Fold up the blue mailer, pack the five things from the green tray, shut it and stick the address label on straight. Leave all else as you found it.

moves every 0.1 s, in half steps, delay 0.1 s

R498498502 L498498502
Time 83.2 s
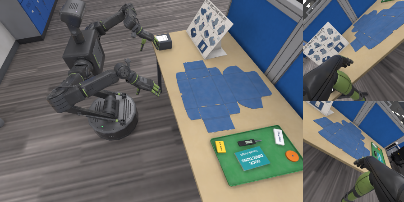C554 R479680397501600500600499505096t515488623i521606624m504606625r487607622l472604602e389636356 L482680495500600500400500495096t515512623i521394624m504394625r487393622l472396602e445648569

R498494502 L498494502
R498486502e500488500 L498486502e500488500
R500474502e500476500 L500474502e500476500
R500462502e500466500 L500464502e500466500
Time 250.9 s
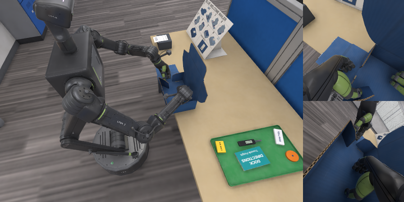C554 R532717409515599503497498600061t515507624i520584625m504584625r488584622l472587609e474679335 L511709453522574437461447425064t512494624i521416625m504415626r487415622l472414609e425678504

L449492587478492483500
L429490584482490482500t502498500
L428490582482490484500
L428490582482490484500
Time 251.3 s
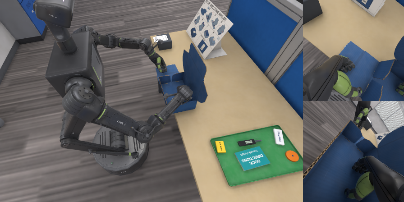C554 R532717409515599503497497600061t514507624i520584625m504584625r488584622l472587609e474679335 L501707472534559427459440432060t515491624i521416625m504415626r487415622l472414609e399668518

L435490575484490486500e403396551
L463492544489494491500e450418534
L490496513
hold
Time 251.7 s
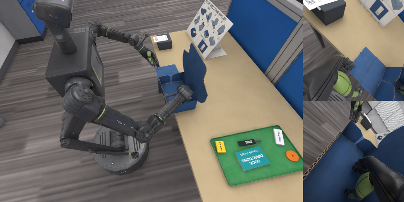C554 R532717409515599503497497600061t514507624i519583625m504584625r488584622l472587609e474679335 L490705485543548424457437436060t515491624i521416625m504415626r487415622l472414609e386653525

L502500498
hold
hold
L502500500
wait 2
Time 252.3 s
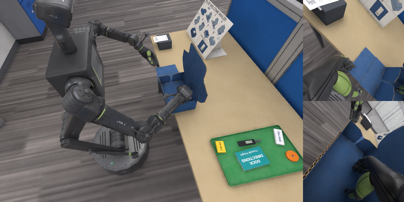C554 R532717409515599503497497600061t514507624i519584625m504584625r488584622l472587609e474679335 L490705485543548424457437436060t515491624i521416625m504415626r487415622l472414609e386653525

L502500498
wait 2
L490536515484500496500
L480568530471500490500e473516489
L481572528469498488500e469546472
L489556509471496488500e476562463
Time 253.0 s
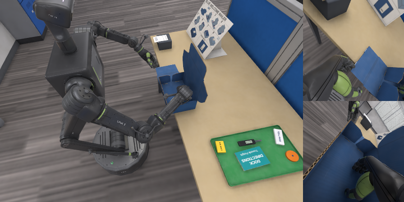C554 R532717409515599503497498600061t514507624i519584625m504584625r488584622l472587609e474679335 L487714489545535418454431445060t515491624i521416625m504415626r487415622l472414609e382658522

L502528468479498491500
L512498437486502496500
L514456435488504497500
L513422445491504495500
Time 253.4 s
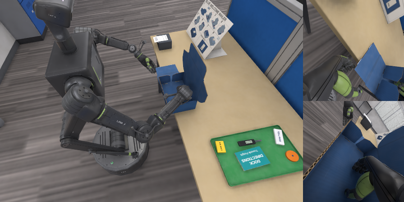C554 R532717409515599503497497600061t514507624i519584625m504584625r488584622l472587609e474679335 L488717481546520414450425456060t515491624i521416625m504415626r487415622l472414609e381664519

L518408452497508492500
L524410451502512486500i500501500
L521436458508514483500
L516462470513516477500i500502500
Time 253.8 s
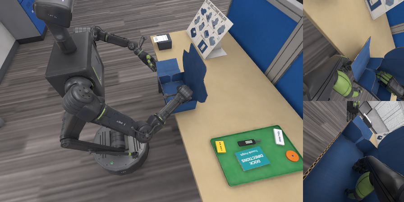C554 R532717409515599503497497600061t514507624i519583625m504584625r488584622l472587609e474679335 L491698470542515410441430460061t515491624i521415625m504415626r487415622l472414609e384660522

L513480479513516473500
L510490483515516472500
L508496485516516470500
L506496485516516470500i501500500
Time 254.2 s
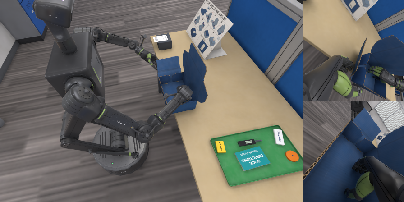C554 R532717409515599503497497600061t514507624i519583625m504584625r488584622l472587609e474679335 L493695466534518408424448461060t515491624i521416625m504415626r487415622l472414609e385664519

L506496485518516470500
L506496485518516470500
L508496485516516470500
L508496485516516470500
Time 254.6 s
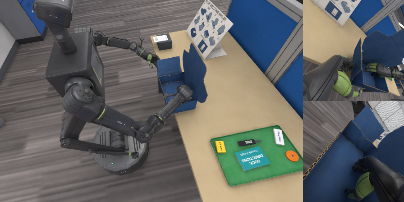C554 R532717409515599503497497600061t514507624i519584625m504584625r488584622l472587609e474679335 L494694463528523407410471466060t515491624i521416625m504415626r487415622l472414609e384671514

L508494485517516472500
L508494487517514472500
L510494487519516472500
L512494487521516472500
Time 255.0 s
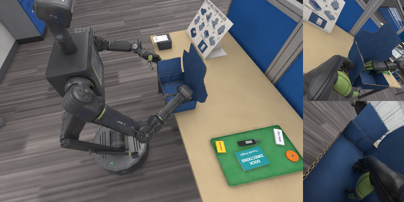C554 R532717409515599503497497600061t514507624i519584625m504584625r488584622l472587609e474679335 L495694461523530407403496475060t515491624i521416625m504415626r487415622l472414609e386679508

L512492487523516475500
L512492487525516477500i500499501
L514492488525516477500
L516492488525516477500
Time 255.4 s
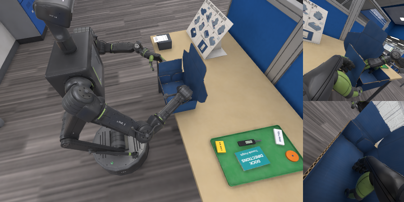C554 R532717409515599503497497600061t514507624i519584625m504584625r488584622l472587609e474679335 L497693459518542411402518488060t515491624i521416626m504415626r487415622l472414609e391682506

L515492490525514479500
L513490490525514479500
L514490488525516477500i501499499
L514490488525516477500
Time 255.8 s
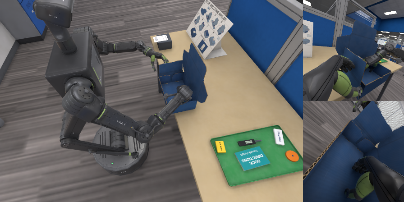C554 R532717409515599503497497600061t514507624i519584625m504584625r488584622l472587609e474679335 L500691457517556419406535504060t515491624i521416626m504415626r487415622l472414609e396682506

L513492490525516479500i501498499
L513492490525516477500
L514492488525516477500i500498500
L514494486525516479500
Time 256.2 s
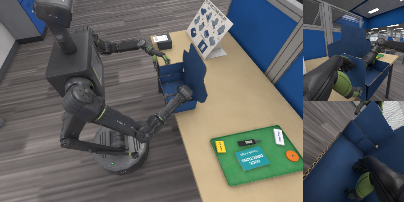C554 R532717409515599503497497600061t514507624i519583625m504584625r488584622l472587609e474679335 L502690455518567428416548523060t515491624i522416625m504415626r487415622l472414609e402682506

L516496488523518479500
L518498488520524480500
L519498490518526482500
L520500488518526482500
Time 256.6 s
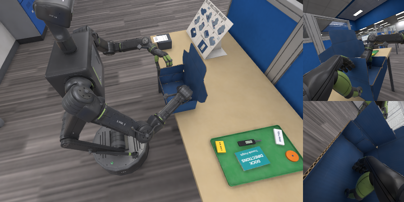C554 R532717409515599503497497600061t514507624i519583625m504584625r488584622l472587609e474679335 L506690453519575437429555545060t515491624i521416625m504415626r487415622l472414609e410682505

L520502488518528484500i499498501
L520502488518528484500
L520502488518526482500
L518504488518526482500
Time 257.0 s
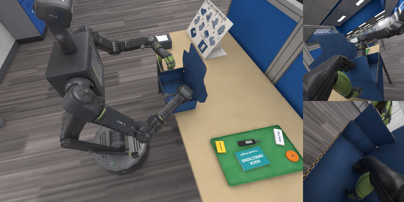C554 R532717409515599503497497600061t514507624i520583625m504584625r488584622l472587609e474679335 L510690452517581444448556565060t515491624i521416626m504415626r487415622l472414609e420681503

L520506486518528484500
L522510485516528486500i500498499
L526520483509530489500i500498499
L529530479505532495500i500498499
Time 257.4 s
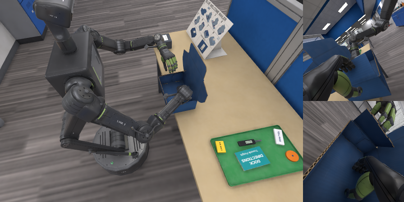C554 R532717409515599503497497600061t514507624i519583625m504584625r488584622l472587609e474679335 L514692449516585450471552580060t515491624i521416625m504415626r487415622l472414609e432678499

L523536479512522501500
L514538484524510505500
L507524491520504502500i500501500
hold
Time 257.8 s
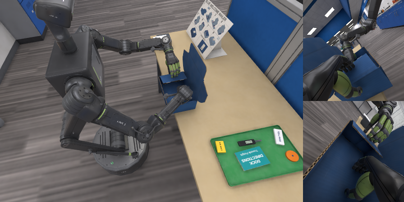C554 R532717409515599503497497600061t514507624i520584625m504584625r488584622l472587609e474679335 L517699446508590457483543588061t515491624i521414625m504416625r487415622l472414609e440676495

L500502500
hold
hold
hold
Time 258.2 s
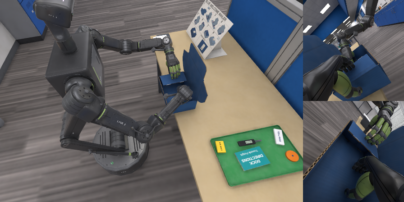C554 R532717409515599503497497600061t514507624i520584625m504584625r488584622l472587609e474679335 L518700446509591459483542589061t515491624i521415625m504415625r487415622l472414609e440676495

L503504490516500504500t500497500i500502500r500502500l500501500
L504508484529500508500t500491500i500505500m500502500
L504508480535500508500t501485499i500508500m500504499r500501500
L504508482534500506500t500501500i500501500m500502500
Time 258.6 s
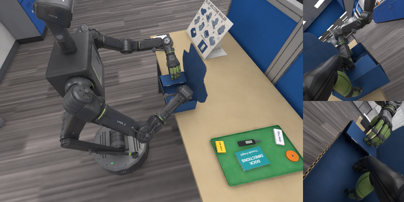C554 R532717409515599503497497600061t514507624i520584625m504584625r488584622l472587609e474679335 L518701445505596472482529594053t515486624i521418625m504416625r487417622l472415609e443673495

L503504488520500502500
Lt499505500i500496500
Lt499503500
L500500498t500501500i500499500
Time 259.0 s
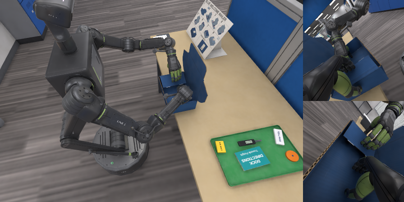C554 R532717409515599503497497600061t514507624i520584625m504584625r488584622l472587609e474679335 L518702444504599484481517597056t515489624i521418625m504418625r487417622l472415609e445671495

hold
Lt500499500
L500502500502500500500t500498500i500501500r500502500l500502500
L500508500506500503500t500494500i500503500m500501500
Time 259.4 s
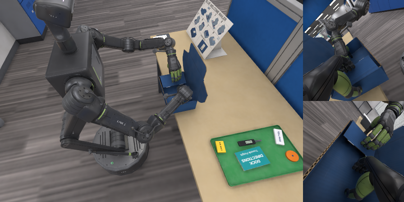C554 R532717409514599503497497600061t514507624i520584625m504584625r488584622l472587609e474679335 L518702443504599483481517597057t515490624i521417625m504418625r487417622l472415609e445671495

L500514500510500503500t501488499i500507500m500503500r500503500l500503500
L500516502510500501500t501483498i500509500m500505500r500505500l500505500
L500518502510500501500t500491499i500504500m500503500
L500520502508500501500t500497500i500501500m500502500
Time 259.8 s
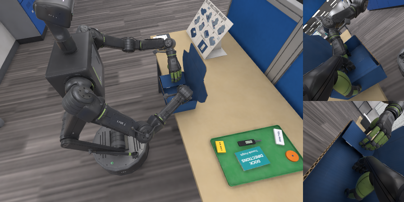C554 R532717409515599503497497600061t514507624i520584625m504584625r488584622l472587609e474679335 L518705444503599490481511598047t515483624i521422625m504419625r487421622l472420609e446671494

L498518500506500503500i500501500
L498516502t500495500i500504500m500504500r500504500l500504500
L500514504504500500500m500503500
L499514506504500500500t500495500i500504500m500503500r500504500l500504500
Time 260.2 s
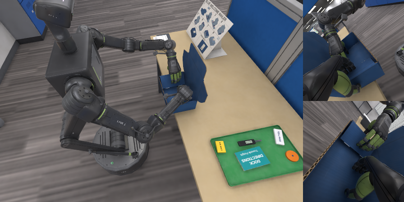C554 R532717409515599503497497600061t514507624i520584625m504584625r488584622l472587609e474679335 L518708445501600493481507598043t515481624i521424625m504422625r487425622l472423609e446671494

L499512506504500500500t500495500i500504500m500502500r500503500l500503500
L497512506504500500500m500503500r500503500l500503500
L497510506504500500500t500496500i500504500m500503500l500503500
L499508506t500496500i500504500m500503500l500503500
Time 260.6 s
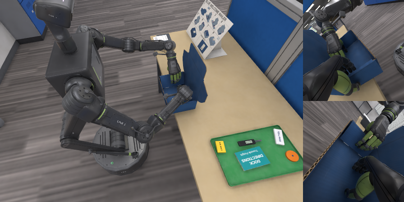C554 R532717409515599503497497600061t514507624i520584625m504584625r488584622l472587609e474679335 L518710446501600496481504598035t515477624i521427625m504426625r487429622l472427609e445671494

L499508506504500500500t500495499m500503500r500502500
L499506508t500495499i500504500m500503500l501503500
L499504508504500500500t500494499i500505500m500503500l501503500
L499504506t500494499i500505499m500503500r500502499
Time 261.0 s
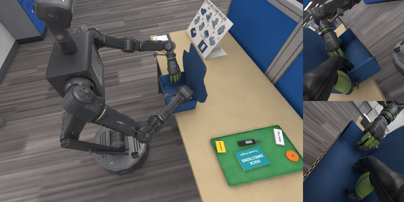C554 R532717409515599503497497600061t514508624i520584625m504584625r488584622l472587609e474679335 L518711448501600498481502598027t515472623i521430625m504429625r487430622l472431609e445671494

L500504504t501494499i500506499m500504500l500503500
L499504506502500502500t501493498i500507498m500504499
L499504508504500502500t501493498i500508498m500505499r500501500
Lt501492498i500509498l500501500
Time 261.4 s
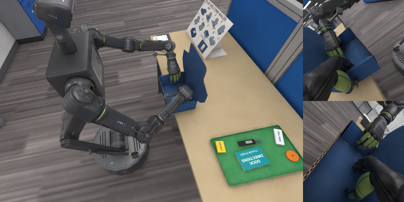C554 R532717409515599503497497600061t514508624i520584625m504584625r488584622l472587609e474679335 L517711448500600499481501598022t516468623i521431625m504430625r487431621l473434610e446671494

hold
L499504506502500500500t501491497i499510498m500506498r500502500
Lt501490497
Lt501489496i499511497
